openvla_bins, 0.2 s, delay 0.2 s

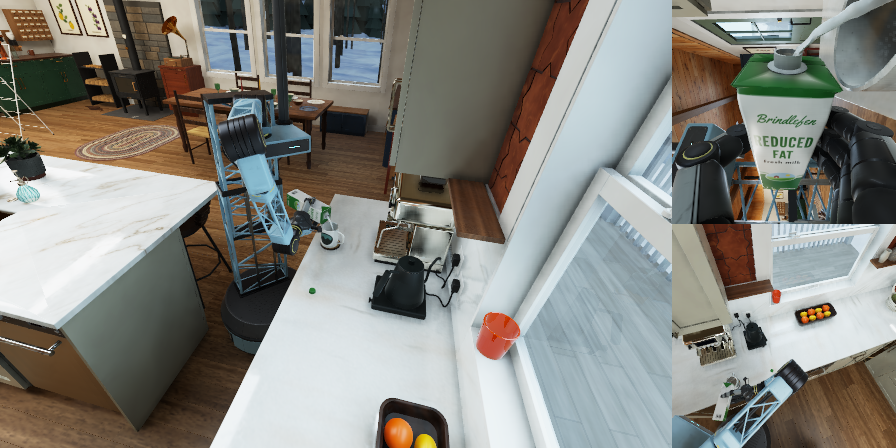R -112 -71 1415, 31 -54 78, -9 80 59, 62, tips 0 -45 175, 30 40 178, 0 41 178, -30 41 178. Camera 897, 4 -83 -56

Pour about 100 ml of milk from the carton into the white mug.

128 128 128 128 128 128 79 128 128 128 128 128 128 128 128 128 128 128 128
